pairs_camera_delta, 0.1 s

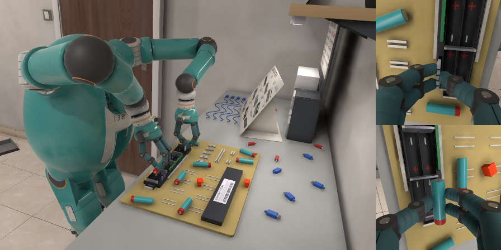R -94 123 942, 29 90 34, 89 -12 -44, 12, tips 0 -14 145, 12 15 146, -12 15 146. L -3 71 1120, 2 94 35, -94 -11 34, 0, tips 0 8 145, 12 -8 146, -12 -8 146. Base. Camera 550, 6 -92 -38

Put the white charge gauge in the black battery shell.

R: position x=+0 y=+0 z=+0 grip=-12 thumb thumb_x=+0 thumb_y=+14 thumb_z=-6 index index_x=+0 index_y=-13 index_z=-5 middle middle_x=+0 middle_y=-13 middle_z=-5 | L: position x=+0 y=+3 z=+2 rotation rx=+0.3 ry=-0.1 rz=+0.2 thumb thumb_x=+0 thumb_y=-15 thumb_z=-8 index index_x=+0 index_y=+10 index_z=-5 middle middle_x=+0 middle_y=+12 middle_z=-5 | base forward=+0 left=+0 turn_left=+0.0
